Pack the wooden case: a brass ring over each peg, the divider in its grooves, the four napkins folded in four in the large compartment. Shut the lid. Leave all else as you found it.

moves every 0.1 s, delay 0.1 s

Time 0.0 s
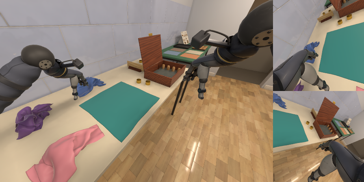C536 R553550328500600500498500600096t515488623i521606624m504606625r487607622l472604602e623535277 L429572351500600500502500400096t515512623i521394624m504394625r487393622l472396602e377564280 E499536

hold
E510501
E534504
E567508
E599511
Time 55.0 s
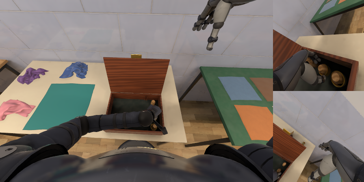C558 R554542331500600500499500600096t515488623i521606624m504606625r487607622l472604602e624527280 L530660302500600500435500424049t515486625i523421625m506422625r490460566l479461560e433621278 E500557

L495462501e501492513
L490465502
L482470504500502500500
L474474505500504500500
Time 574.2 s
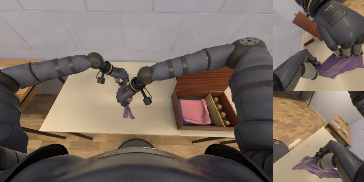C558 R486622307500600500402500479000t515540625i522552626m503550625r487547622l473549609e584548316 L479622339499600500402499479000t513462624i520449626m503448626r487453622l473451609e388562296 E500557

R505490493499498499500e505492498 L503490493
Re503498499
R501499499500499500500
L500499501
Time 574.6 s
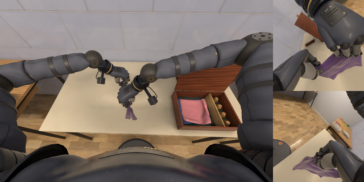C558 R488616303501600500403501476000t515540625i522552626m503550625r487547622l473549609e587544315 L480616335499600500403499475000t513462624i520449626m503448626r487453622l473451609e387560296 E500557

hold
hold
hold
hold
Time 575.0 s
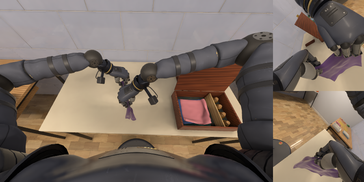C558 R489616303501600500403501475000t515540625i522552626m503550625r487547622l473549609e587544315 L480616335499600500403499475000t513462624i520449626m503448626r487453622l473451609e387559296 E500557

hold
R500500500
hold
hold
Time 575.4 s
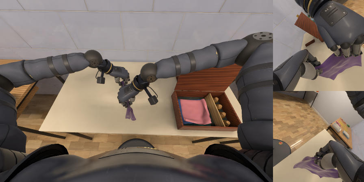C558 R489616303501600500403501475000t515540625i522552626m503550625r487547622l473549609e587544315 L480616335499600500403499475000t513462624i520449626m503448626r487453622l473451609e387559296 E500557

hold
hold
hold
hold
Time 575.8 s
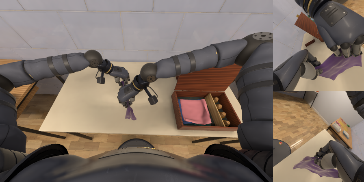C558 R489616303501600500403501475000t515540625i522552626m503550625r487547622l473549609e587544315 L480616335499600500403499475000t513462624i520449626m503448626r487453622l473451609e387559296 E500557

hold
hold
hold
hold
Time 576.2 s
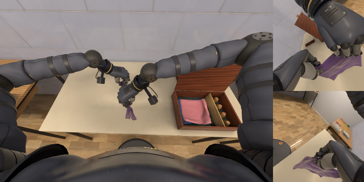C558 R489616303501600500403501475000t515540625i522552626m503550625r487547622l473549609e587544315 L480616335499600500403499475000t513462624i520449626m503448626r487453622l473451609e387559296 E500557

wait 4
B500500499
B500500492
B500500481
B500500468
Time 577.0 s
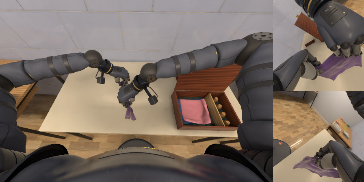C558 R489616303501600500403501475000t515540625i522552626m503550625r487547622l473549609e588544314 L480616335499600500403499475000t513462624i520449626m503448626r487453622l473451609e388559297 E500557

L502500500 B500500457
L503500500 B500500447
R502500500500501500500 B500500439
B500500433
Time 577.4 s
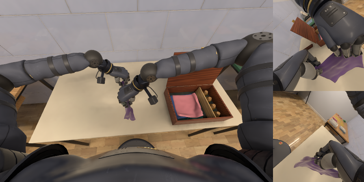C558 R489616303501600500403501475000t515540625i522552626m503550625r487547622l473549609e589544312 L481616335499600500403499475000t513462624i520449626m503448626r487453622l473451609e389560299 E500557

B500500428
B500500425
L501499500 B500500423
B500500424
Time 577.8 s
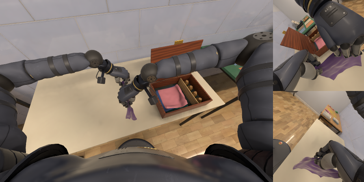C558 R489616303501600500403501476000t515540625i522552626m503550625r487547622l473549609e590544312 L481616335499600500403499475000t513462624i520449626m503448626r487453622l473451609e389560299 E500557

B500500427
B500500432
B500500438
B500500447
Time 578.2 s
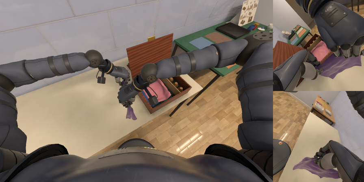C558 R489616303501600500403501476000t514540625i522552626m503550625r487547622l473549609e589544313 L481616335499600500403499475000t513462624i520449626m503448626r487453622l473451609e388559298 E500557

B500500456
L498500499 B500500467
R499500499 B500500478
B501500490
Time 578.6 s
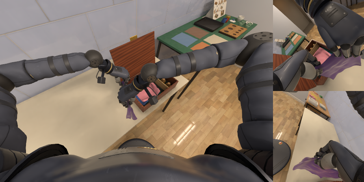C558 R489616303501600500403501476000t514540625i522552626m503550625r487547622l473549609e586544315 L481616335499600500403499476000t513462624i520449626m503448626r487453622l473451609e386559296 E500557

R498500499 L498500500 B507500498
B520500501
B535500501
B545500500
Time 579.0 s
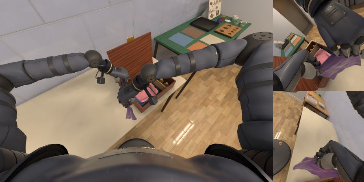C557 R489616304501600501403501476000t514540625i522552626m503550625r487547622l473549609e587545320 L480616336499600501403500475000t513462624i520449626m503448626r487453622l473451609e387560300 E500557

B548500500
B543500500
B531500500
B515500500
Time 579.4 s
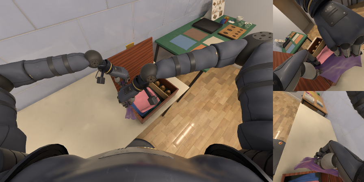C558 R488617303501600499403501476000t514540625i522552626m503550625r487547622l473549609e586544313 L480617335499600499403499475000t513462624i520449626m503448626r487453622l473451609e386559294 E500557

R500497492
hold
hold
hold
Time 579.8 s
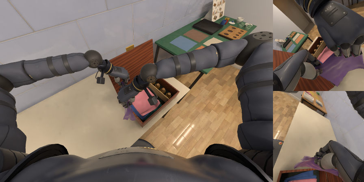C557 R488616304501600500403501476000t514540625i522552626m503550625r487547622l473549609e586544316 L480616336499600500403499476000t513462624i520449626m503448626r487453622l473451609e387560297 E500557

hold
hold
hold
hold
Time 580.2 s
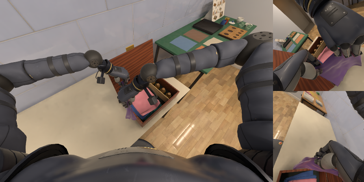C558 R488617303501600500403501476000t514540625i522552626m503550625r487547622l473549609e587544314 L480617335499600499403499475000t513462624i520449626m503448626r487453622l473451609e387559295 E500557

hold
hold
hold
hold
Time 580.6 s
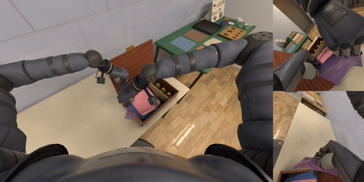C558 R488616303501600500403501476000t514540625i522552626m503550625r487547622l473549609e586544315 L480616335499600500403499475000t513462624i520449626m503448626r487453622l473451609e387560296 E500557

hold
hold
hold
hold
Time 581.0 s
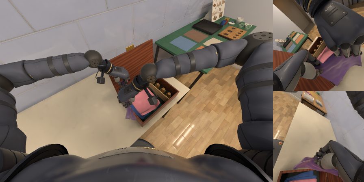C558 R488616303501600500403501476000t514540625i522552626m503550625r487547622l473549609e586544315 L480616335499600500403499475000t513462624i520449626m503448626r487453622l473451609e387560296 E500557

hold
R500500500 L500500500
hold
hold
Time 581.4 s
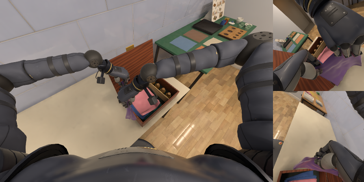C558 R488616303501600500403501476000t514540625i522552626m503550625r487547622l473549609e587544315 L480616335499600500403499475000t513462624i520449626m503448626r487453622l473451609e387560296 E500557

hold
hold
hold
hold
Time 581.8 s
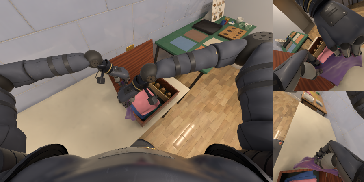C558 R488616303501600500403501476000t514540625i522552626m503550625r487547622l473549609e586544315 L480616335499600500403499475000t513462624i520449626m503448626r487453622l473451609e387560296 E500557

hold
hold
hold
hold
